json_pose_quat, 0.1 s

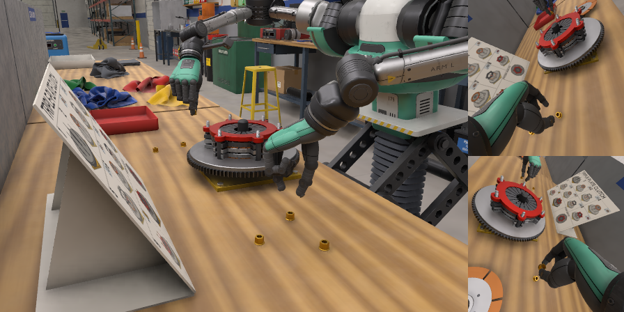R 502 -222 107, 0 0 -100, 50 87 0, 1, tips 15 35 124, 16 58 126, 6 45 63, -10 43 56, -22 41 51. L 468 258 64, 0 -1 -100, -52 86 0, 11, tips 15 -29 125, 15 -66 125, 6 -43 74, -10 -40 66, -22 -39 59. Base. Camera 797 820 342, -35 -88 -32, -93 37 -1
{"right": {"position": [0.502, -0.222, 0.107], "rotation": [0.002, -0.257, -0.966, -0.001], "gripper": 0.001, "thumb": [0.015, 0.035, 0.124], "index": [0.016, 0.058, 0.126], "middle": [0.006, 0.045, 0.063], "ring": [-0.010, 0.043, 0.056], "little": [-0.022, 0.041, 0.051]}, "left": {"position": [0.468, 0.258, 0.064], "rotation": [0.003, 0.268, -0.963, 0.003], "gripper": 0.011, "thumb": [0.015, -0.029, 0.125], "index": [0.015, -0.066, 0.125], "middle": [0.006, -0.043, 0.074], "ring": [-0.010, -0.040, 0.066], "little": [-0.022, -0.039, 0.059]}, "base": [0.000, 0.000, 0.000]}

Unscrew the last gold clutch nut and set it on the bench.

{"right": {"position": [0.501, -0.223, 0.071], "rotation": [0.000, -0.257, -0.966, 0.001], "gripper": 0.000, "thumb": [0.017, 0.049, 0.120], "index": [0.018, 0.043, 0.120], "little": [-0.021, 0.042, 0.050]}, "left": {"position": [0.468, 0.258, 0.063], "gripper": 0.010, "index": [0.015, -0.065, 0.125], "middle": [0.006, -0.043, 0.073], "ring": [-0.010, -0.040, 0.065], "little": [-0.022, -0.040, 0.059]}}
